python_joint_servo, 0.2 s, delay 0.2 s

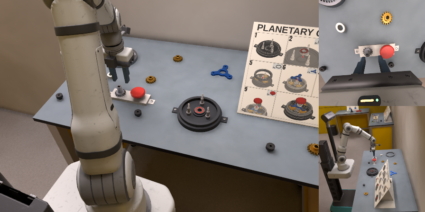R joints -27 17 116 -1 46 23, 462 201 93, 0 -1 -100, 7 -100 1, 38. Torso joints 453. Camera -187 -273 710, 64 33 -70, 39 -92 -7
arm.servo_j([-0.467, 0.302, 2.029, -0.010, 0.811, 0.399])
arm.gripper.move(0.038)
torso.move(0.453)

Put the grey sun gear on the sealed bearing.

arm.servo_j([-0.496, 0.353, 2.027, -0.001, 0.759, 0.422])
